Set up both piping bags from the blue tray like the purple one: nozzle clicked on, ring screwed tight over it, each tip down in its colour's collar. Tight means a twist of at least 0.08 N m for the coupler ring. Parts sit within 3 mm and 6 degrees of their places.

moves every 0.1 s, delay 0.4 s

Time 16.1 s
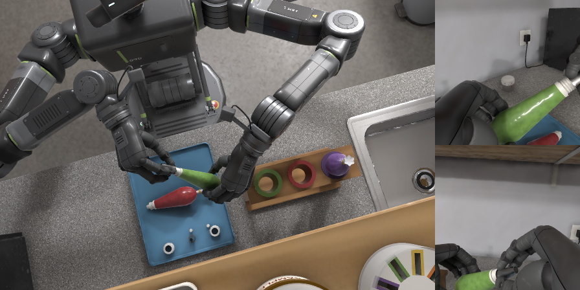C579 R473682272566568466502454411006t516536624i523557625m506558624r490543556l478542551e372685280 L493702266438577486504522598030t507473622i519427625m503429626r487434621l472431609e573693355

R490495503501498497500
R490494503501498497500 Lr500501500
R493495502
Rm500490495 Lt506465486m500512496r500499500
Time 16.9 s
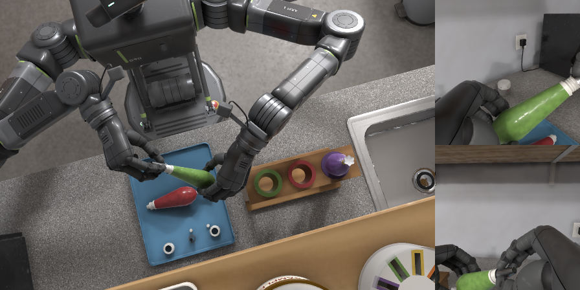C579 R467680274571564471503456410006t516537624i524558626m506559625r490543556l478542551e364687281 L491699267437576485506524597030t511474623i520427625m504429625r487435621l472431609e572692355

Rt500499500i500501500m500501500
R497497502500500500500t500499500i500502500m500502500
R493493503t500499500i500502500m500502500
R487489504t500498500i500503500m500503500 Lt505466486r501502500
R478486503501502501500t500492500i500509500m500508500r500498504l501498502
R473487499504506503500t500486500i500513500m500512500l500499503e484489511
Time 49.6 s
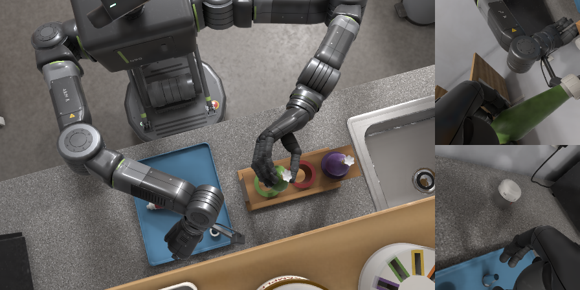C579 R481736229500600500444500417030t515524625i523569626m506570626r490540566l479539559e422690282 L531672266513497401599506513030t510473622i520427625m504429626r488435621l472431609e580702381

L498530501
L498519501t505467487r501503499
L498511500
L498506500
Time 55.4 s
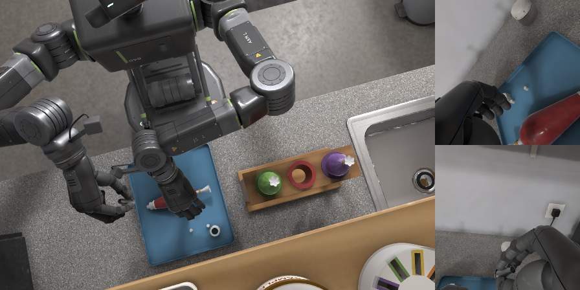C579 R452676254552584483497481402006t516537624i524557625m506560625r490543556l478542551e357675289 L477728258523597507471500596063t515492624i521414625m504414625r487414622l472412609e529677317

R501499502t500510497m500495498
hold
L500501501
L499509502499500500500
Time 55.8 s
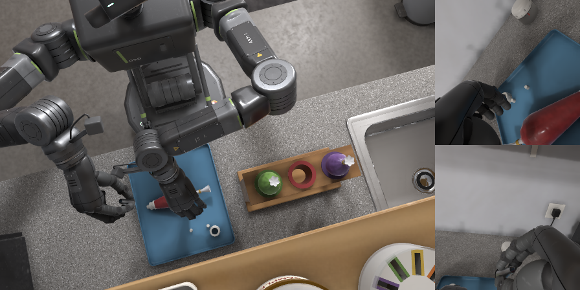C579 R452676254552584483497481402006t517537624i524557625m506559625r490543556l478542551e357675289 L478728259523597507471500596063t515492624i521414625m504414625r487414622l472412609e530678317

L498519502
L499527502
L500528501e500512495
L501523501e500508497
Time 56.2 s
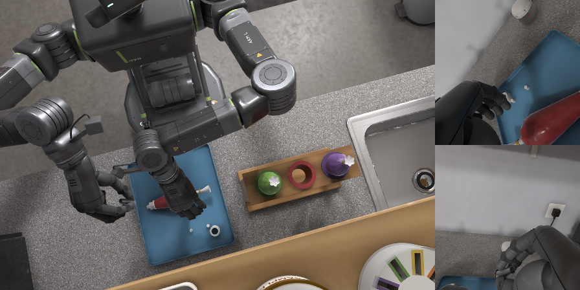C579 R452676254552584483497481402006t516537624i524557625m506560625r490543556l478542551e357675289 L478729259523597507471500596063t515492624i521414625m504414625r487414622l472412609e530678316

L500514502e501507498
L500506502e501504499
hold
hold
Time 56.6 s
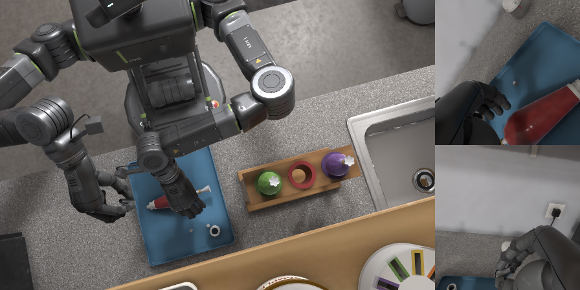C579 R452676254552584483497482402006t516537624i524557625m506560625r490543556l478542551e357676289 L477740259523597507471500596063t515492624i521414625m504414625r487414622l472412609e530683315

hold
Lt500499500r500501500l500501500
Lt500494500i500505500m500505500r500505500l500506500
hold
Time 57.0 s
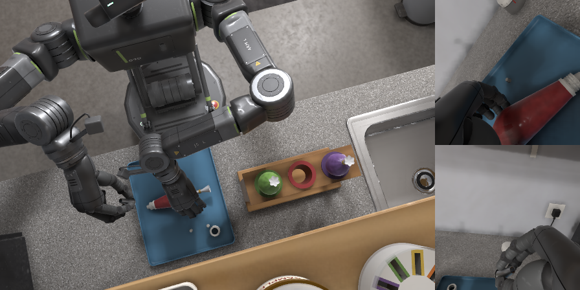C579 R452676254552584483497481402006t516537624i524557625m506560625r490543556l478542551e357675289 L477742259523597507471500596063t515492624i521414625m504414625r487414622l472412609e530684314

L500499501500501500500t500495500i500505500m500505500r500505500l500505500
Lt500496500i500505500m500505500r500505500l500506500
L501499501t500496500i500505500m500505500r500505500l500506500
Lt500496500i500505500m500505500r500505500l500506500
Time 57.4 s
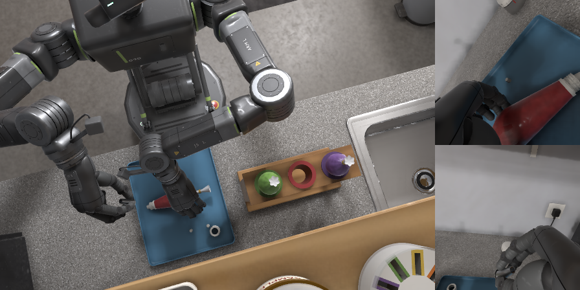C579 R452676254552584483497482402006t516537624i524557625m506560625r490543556l478542551e357675289 L477742259523597507471500596057t515489624i521417625m504417625r487417622l472416609e530684314

Lt500501500i501500500m500505500r500505500l500506500
Lm500505500r500505500l500506500
Lm500505500r500505500l500506500
Rt500510497m500494497 Lt501484498i499508499m500502499r500502500l501499500
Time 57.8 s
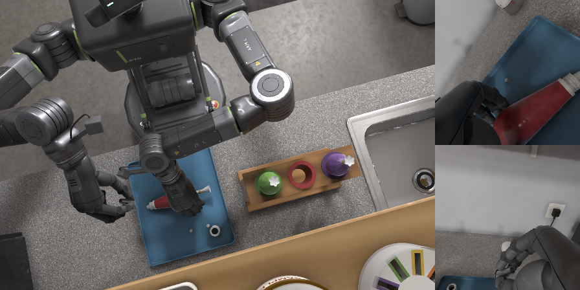C579 R452676254552584483497481402006t516537624i524557625m506560625r490543556l478542551e357675289 L477742259523597507472500596047t515485624i521422626m504424625r487424622l472424609e530684314

Lt502467492i499517497m500505498
Lt504456486i499522495m500509497
Lt504461486i499523494m500512496l500499500
Lt504462486i499526493m500515495r500503500l500502500
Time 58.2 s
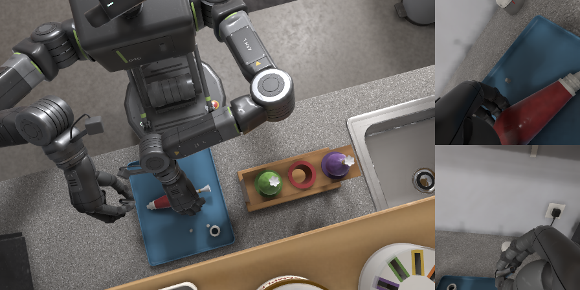C579 R452676254552584483497481402006t516537624i524557625m506560625r490543556l478542551e357675289 L477742259523597507472500596045t515485624i521423625m504427625r487429622l472430609e530684314

Lt503472491i499523495m500514496l500503500
L500497501t502479494i500520496m501512497
L500490501i500518496
L501480502t501478493m501509497
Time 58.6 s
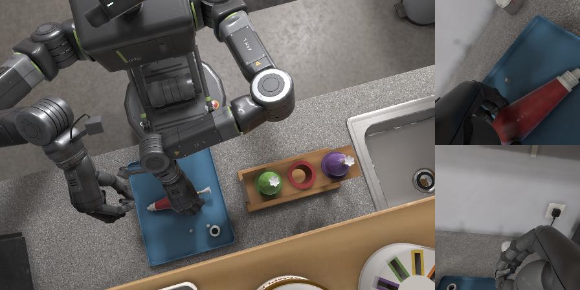C579 R452676254552584483497481402006t515537624i524557625m506560625r490543556l478542551e357675289 L477742259523597507472500596034t516475623i521424625m504427625r487430622l473428609e530684314

L502466502499500501500
L503455503499501504500t501475492m500508498
L508450505496505511500t502471490i499519495m500509497e526486519
R501498503 L514453508493509519500t503467488i499521494m500510497e546495528
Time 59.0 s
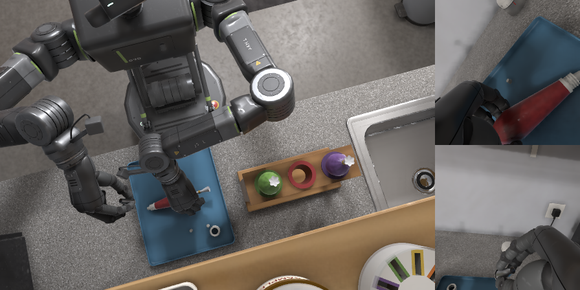C579 R452676254552584483497482402006t515537624i524557625m506560625r490543556l478542551e357675289 L477740259524597507472500596032t516476623i521427625m504430624r488432622l473430609e530683314

R502496512497498497500 L520461511492512525500t504466487i499522494m500511497e559510534
R502491524493495492500 L521467511491514528500t504463485i499525492m500515496r500502500l500502500e560521537
R500488539489491485500 L521473512491514529500i499526492r500504500l500504500e557530539
R502485548486489481500 L519473511490514529500
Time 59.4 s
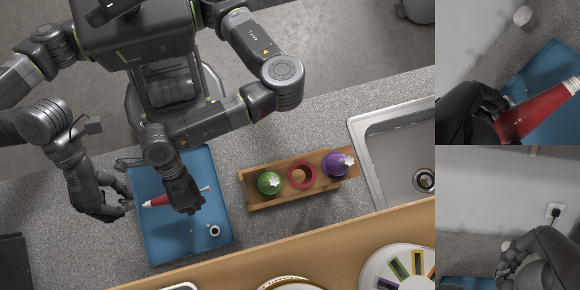C579 R452676254552584483497482402006t515537624i524557625m506560625r490543556l478542551e357676289 L479721260510600500478502598032t515475623i521427625m504430624r488432622l473430609e540677322

R511495542486490482500 L519475511490514529500
R521505529489492487500 L519476509491514528500
R522511514495495493500 L517481507493511523500
R517510503 L512486504495507517500
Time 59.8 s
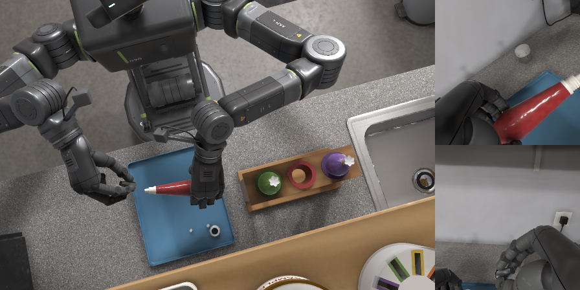C579 R453671268568570478503468405006t515537624i524557625m506560625r490543556l478542551e348680292 L486709264469594488495511599030t515475624i521428625m503431625r488435622l473434609e562688339

R508506499500499499500 L504492503497504509500
L500496502
hold
hold
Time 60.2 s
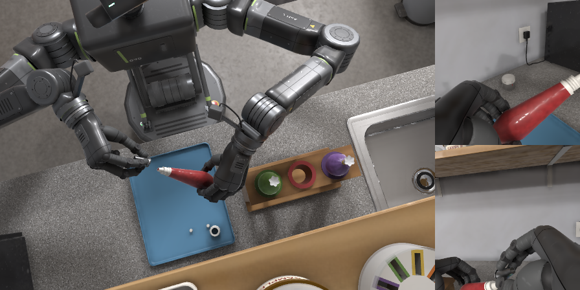C579 R461674275578559478505459409006t515537624i524557625m506560625r490543556l478542551e350683289 L492700267439578485505523597030t514475624i521429625m503431625r488436622l473434609e572700351

hold
hold
R499499501
R498499501 L498499501
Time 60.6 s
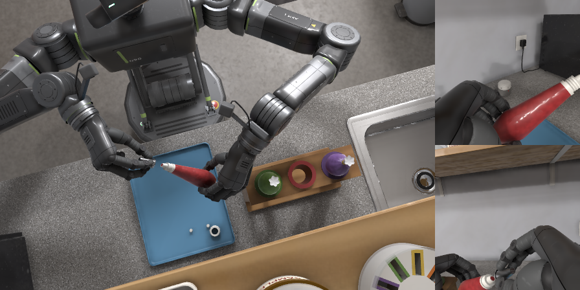C579 R462675275578558478506459409006t515537624i524557625m506560625r490543556l478542551e351683289 L492699267437576485506524597030t514475624i521429625m503431625r488436622l473434609e573701352

hold
hold
R499499501
hold
hold
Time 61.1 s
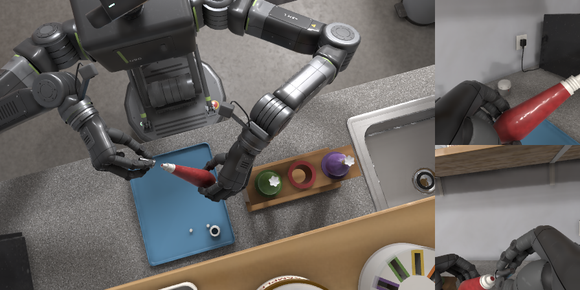C579 R462675275578558478506459409006t515537624i524557625m506560625r490543556l478542551e350683289 L491700267437576485506524597030t514475624i521429625m503431625r488436622l473434609e572701351

R503500501499501502500
R506502501499503503500
R510504501499503504500
R511505501499503504500
R509504500499502503500
R506504500
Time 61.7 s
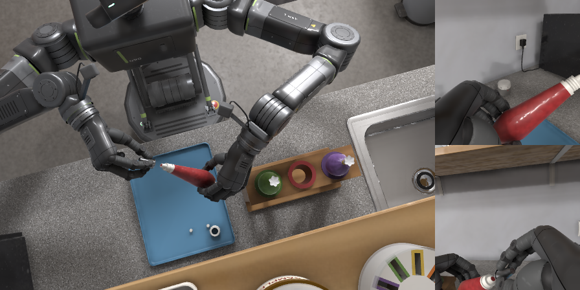C579 R463675275577560477505458409006t515537624i524557625m506560625r490543556l478542551e352682288 L491700267437576485506524597030t514475624i521429625m503431625r488436622l473434609e572701351

R503503500
R502503500
hold
hold
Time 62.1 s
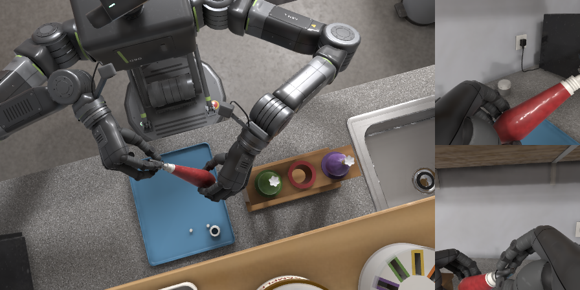C579 R467678274573563474504457410006t515537624i524557625m506559625r490543556l478542551e357680287 L491700267437576485506524597030t514475624i520429625m503431625r488436622l473434609e572701351

R501500501
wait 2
R503502500500501502500t502516495i498492498m500491496
R505504500499501503500t503518493i498491497m500490495
R507505500499502503500t503519493
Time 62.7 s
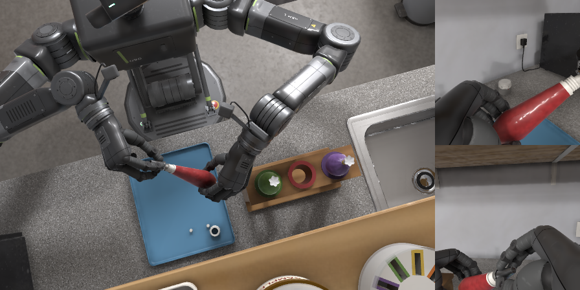C579 R467678274573563473504457410006t515537624i524557625m506559625r490543556l478542551e358680286 L492700267437576485506524597030t514475624i520429625m503431625r488436622l473434609e573701351

R508506500499502503500m499490495
R508507499499502504500
R507507499500502504500
R506506499 Lt507463485m502515494
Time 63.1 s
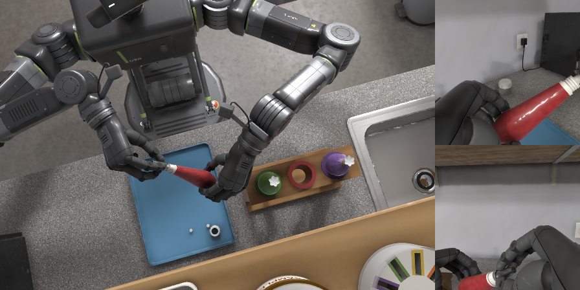C579 R468679274572564472504456410006t515537624i524556625m507559624r490543556l478542551e360679286 L492700267437576485506523597030t513475623i520429625m503431625r488436622l473434609e573701352

hold
R503506500500500501500
hold
hold
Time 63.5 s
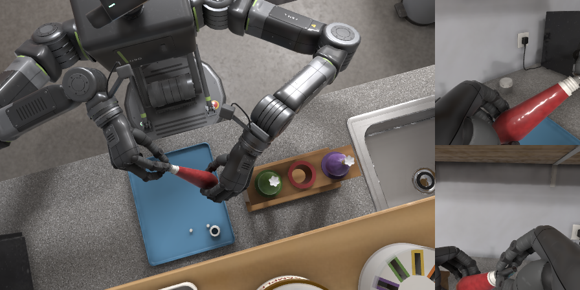C579 R470679274568567469503455411005t515537624i524556625m506559624r490543556l478542551e364677285 L493701267437576485505523597030t512475623i520428625m503431625r487436622l473434609e573701352

R505506499 Lt509463485
R506508498
R507509498 Lt507462484i500523493m501513495
R507509499t502520492m500492497
Lr500506498
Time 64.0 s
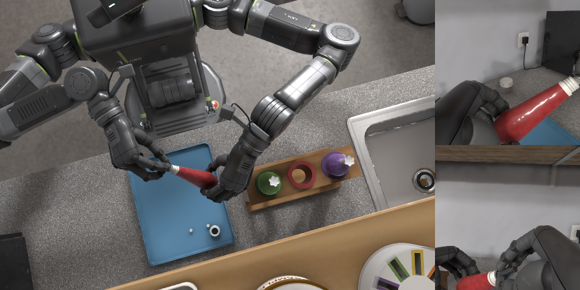C579 R470680274568566468502455411005t515537624i524556625m506559624r490543556l478542551e364676285 L493701267437576485505523597030t512475623i520428625m503431625r487436622l473434609e573701352

hold
R504508499
Lr501504499
hold
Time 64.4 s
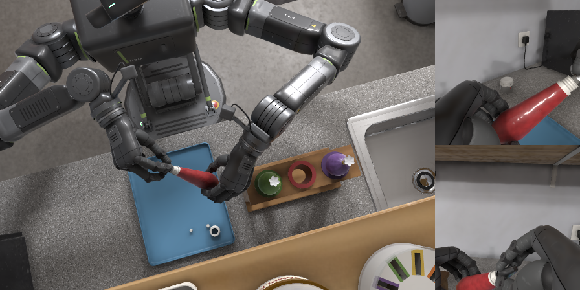C579 R471680273568566468502454411005t516537624i524555625m506560624r490543556l478542551e365677285 L493701267437577485505523597030t511474623i519428625m503430626r487435622l473434609e573702352

R505508499501499500500
R506509499501499499500
R506510499501499498500
R507512499500499498500
R507512499
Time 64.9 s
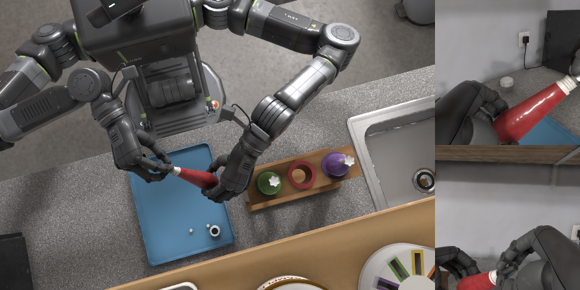C579 R471680273568566468502454411005t516538624i524556625m506561624r490543556l478542551e365677285 L493702267437577485505522597030t511474623i518428625m503430626r487436622l473434609e573702352

hold
hold
hold
R507511498
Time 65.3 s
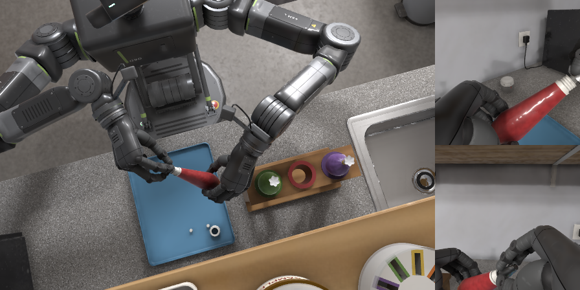C579 R472681273570563467501453412005t516539624i524556625m506561624r490543556l478542551e365678284 L493702266438577486505522597030t511474623i518428625m503430626r487436622l473434609e573702352

R509512498
hold
hold
hold
Li502524493r501506500l500506500
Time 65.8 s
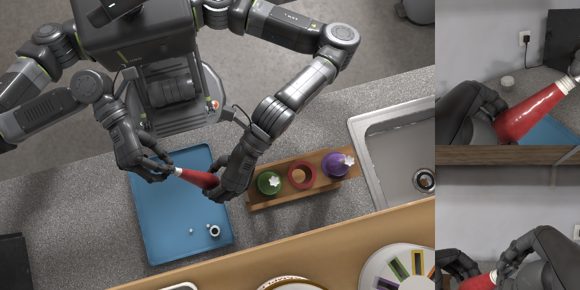C579 R473682273570563467501453412005t516539623i524556625m506561624r490543556l478542551e366679284 L493702266437577486505522597030t510474623i518428625m503430626r487436622l473434609e573702352

Li502518495r501509500
hold
Lr501508498
hold
hold
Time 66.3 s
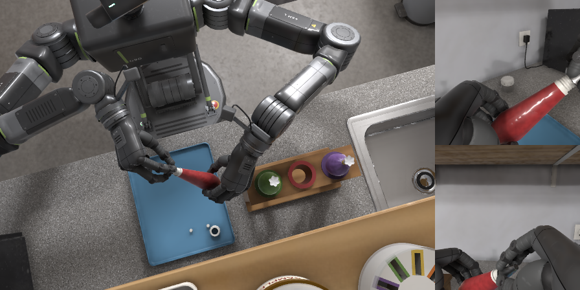C579 R473682273570563467501453412005t516539623i524556625m506561624r490543556l478542551e366678284 L493702266438577486505522597030t510474623i519428625m503430626r487437623l473439609e573702352

hold
hold
hold
R507511498
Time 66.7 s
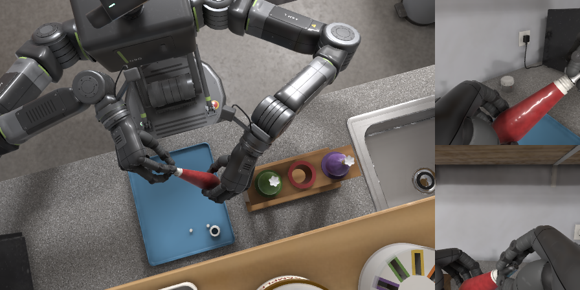C579 R473682273570563467501453412005t516539623i524556625m506562624r490543556l478542551e366679284 L493702266438577486505522597031t510474623i519428625m503430626r487437624l473440609e573702352

R508512498
hold
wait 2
R501507500503498500500e498502500
R497503501
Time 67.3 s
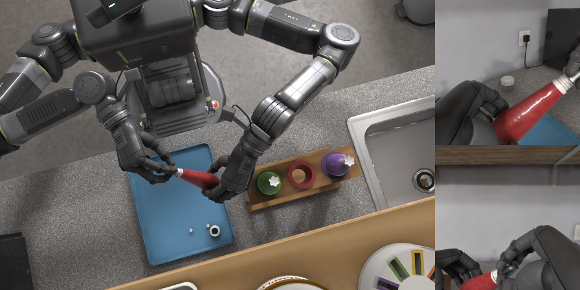C579 R473682273570563467501453412005t516539623i524556625m506562624r490543556l478542551e367679283 L493702266438577486505522597031t510474623i519428625m503430626r486437624l473440609e573702352

R493499502503497500500
R491498503503497499500
R490495503502497499500
R490493503502497499500
R493494503501498499500 Lr501506499
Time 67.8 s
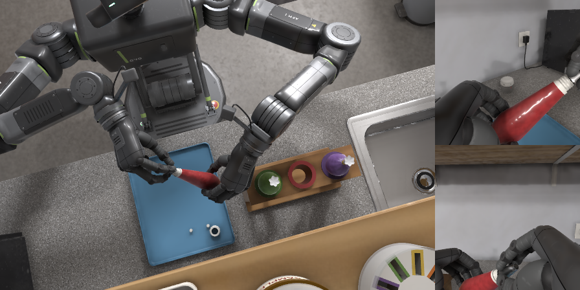C579 R472681273571563469501454411005t515539623i524556625m506562624r490543556l478542551e363678285 L493701267437577486505523597031t511474623i520428625m503430626r487438623l473440609e573701352

Lt505462484
R498497502
Lr501506499
Lt504462484
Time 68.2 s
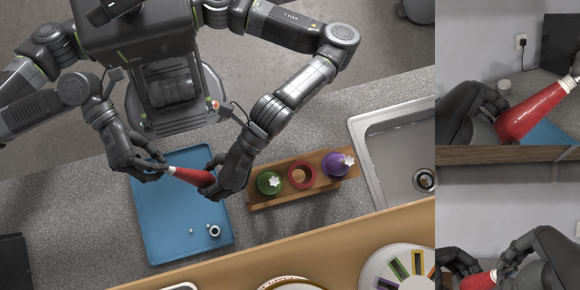C579 R468679274573563473504457410004t515540623i524556625m506562625r490543556l478542551e359680286 L491700267437576485506524597031t513474624i521427625m504430625r487439623l473440609e572701352

Rt501508497i499496498m500494497
Rt500499500i500501500m500499500
Rm500501500
Rt500499500i500501500m500502500
R495495502t500499500i500501500m500502500
R489491504t500498500i500502500m500502500
R482487504501499499500t500490501i499510500m500508500r500499504l500499503
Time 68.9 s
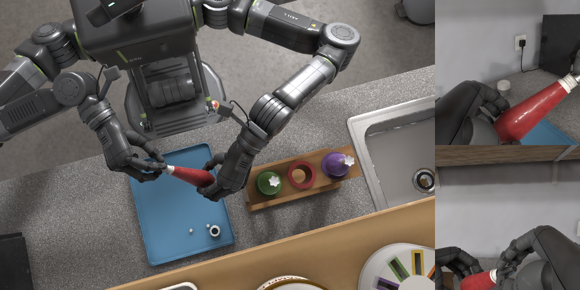C579 R468679274573563474504457410007t516538624i525558625m506563626r490543556l478542551e358680286 L491699267437576485507524597031t514474624i521427625m504430625r488440624l473440609e572701351

R476486502502498498500t500484501i499515500m500512500r500499503
R478496499510504490500t500486501m500509500r500498506l501498506
R486515497522515478500t500491500m500502500r500499504
R494530493533522472500r500500504l500500503e506513491
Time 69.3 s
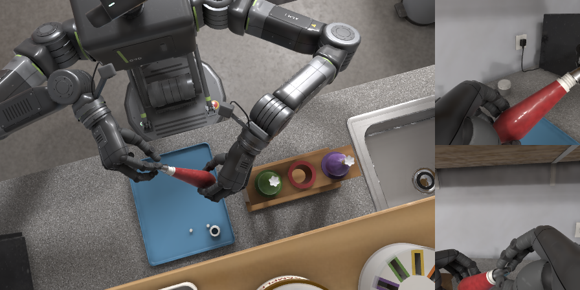C579 R464676275574563474504458410015t516535624i524561626m506568626r490542557l478541551e355680288 L492700267437576485506524597030t514474624i521427625m504430625r488440624l473440609e572701352

R498537486541523472500r500500503l500500502e510515489
R499536481545521474500l500500502e507519489
R499532478545519474500r500500502e504523491
R499529476544519473500r500500502e502525493
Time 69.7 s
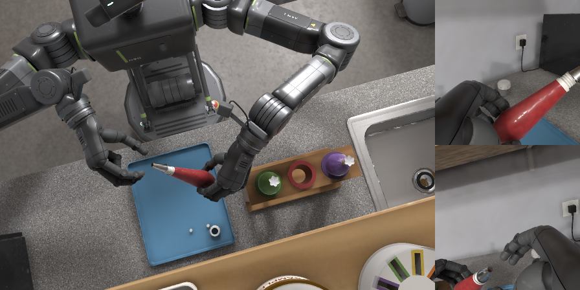C579 R458680273584549477481487403038t515521624i524574626m506575626r490541563l479539557e351685288 L491700267437576485506524597030t514474624i521427625m504430625r488440624l473440609e572701351

R500525475543521472500r500499501e503524494
R502522475543525473500e506520493
R505519476542528475500
R507517477541531478500
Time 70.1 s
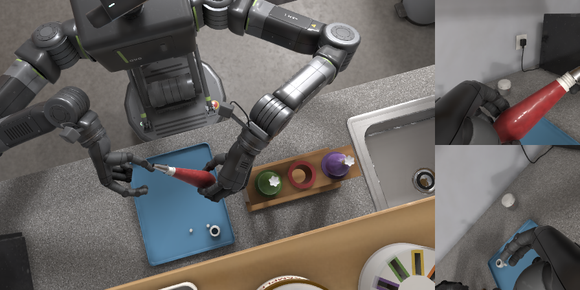C579 R459693264593531478464556426039t515520624i524574626m506574626r490541565l478539559e353694285 L491700267437576485506524597030t514474624i521427625m504430625r488440624l473440609e572701351

R509514477540533481500
R511512477540535485500
R513510478540536489500
R515509480541537492500
